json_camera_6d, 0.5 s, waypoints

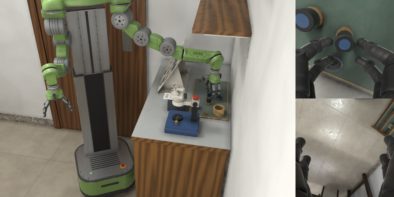R -515 70 1802, 1 84 54, 96 -17 24, 126, tips 18 -74 147, 18 74 147, -18 74 147, -18 -74 147. L 427 -37 2085, 1 84 54, -30 -51 80, 39, tips 19 27 146, 18 -27 147, -18 -28 146, -18 27 146. Base. Camera 1155, -1 -84 -54
{"right": {"position": [-0.515, 0.070, 1.802], "rotation": [-0.294, -0.517, 0.804, 0.956, -0.167, 0.242], "gripper": 0.126, "thumb": [0.018, -0.074, 0.147], "index": [0.018, 0.074, 0.147], "middle": [-0.018, 0.074, 0.147], "ring": [-0.018, -0.074, 0.147]}, "left": {"position": [0.427, -0.037, 2.085], "rotation": [-0.953, 0.169, -0.253, -0.304, -0.511, 0.804], "gripper": 0.039, "thumb": [0.019, 0.027, 0.146], "index": [0.018, -0.027, 0.147], "middle": [-0.018, -0.028, 0.146], "ring": [-0.018, 0.027, 0.146]}, "base": [0.000, 0.000, 0.000]}

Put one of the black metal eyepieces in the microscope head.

{"right": {"position": [-0.514, 0.070, 1.802], "rotation": [-0.294, -0.516, 0.805, 0.956, -0.168, 0.241], "gripper": 0.126, "thumb": [0.018, -0.074, 0.147], "index": [0.018, 0.074, 0.147], "middle": [-0.018, 0.074, 0.147], "ring": [-0.018, -0.074, 0.147]}, "left": {"position": [0.427, -0.037, 2.085], "rotation": [-0.952, 0.174, -0.250, -0.305, -0.517, 0.800], "gripper": 0.018, "thumb": [0.019, 0.019, 0.146], "index": [0.018, -0.017, 0.147], "middle": [-0.018, -0.018, 0.146], "ring": [-0.018, 0.019, 0.146]}, "base": [0.000, 0.000, -0.001]}
